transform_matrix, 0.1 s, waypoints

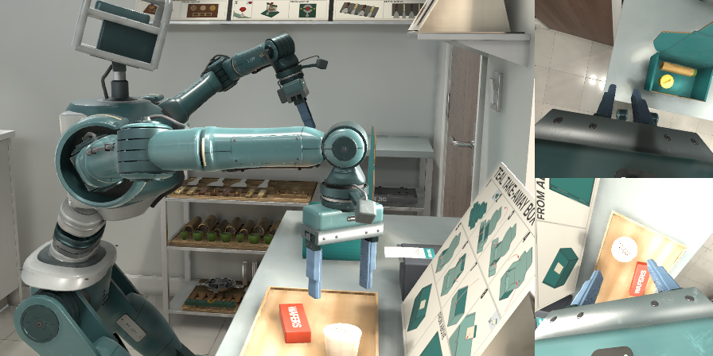R 497 -538 109, -1 0 -100, -86 -51 0, 78. L 448 234 239, 38 -3 -93, -7 -100 1, 28. Base. Camera 447 -1511 476, -6 98 -21, 100 6 0
right matrix: 0.510 -0.860 -0.006 0.497 -0.860 -0.510 0.003 -0.538 -0.006 0.004 -1.000 0.109; gripper: 0.078
left matrix: 0.923 -0.067 0.378 0.448 -0.059 -0.998 -0.032 0.234 0.380 0.007 -0.925 0.239; gripper: 0.028
base: 0.000 0.000 0.000

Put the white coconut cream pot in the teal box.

right matrix: 0.495 -0.869 -0.001 0.499 -0.869 -0.495 -0.003 -0.550 0.002 0.003 -1.000 0.109
left matrix: 0.922 -0.068 0.381 0.449 -0.062 -0.998 -0.027 0.234 0.382 0.001 -0.924 0.238
